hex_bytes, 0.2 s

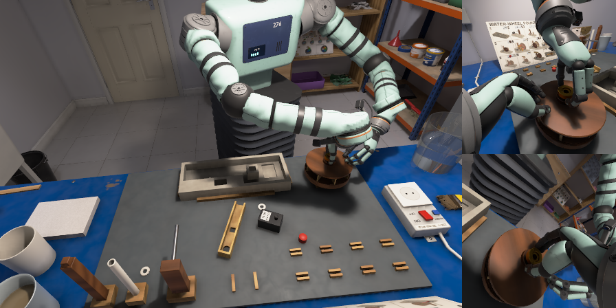R 274 545 590, 1 100 0, 20 0 98, 37, tips 13 14 105, 18 64 105, 3 64 105. L 329 554 588, -67 74 -1, 6 6 100, 16, tips 13 -25 105, 18 -54 106, 3 -53 105. Base. Camera 650, -5 66 75, 100 7 0

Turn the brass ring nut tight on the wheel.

7F97FE8018067FE3A9898800800800800800800800800800800800800800800800C3D80080080080080080080D7FB80F800800800
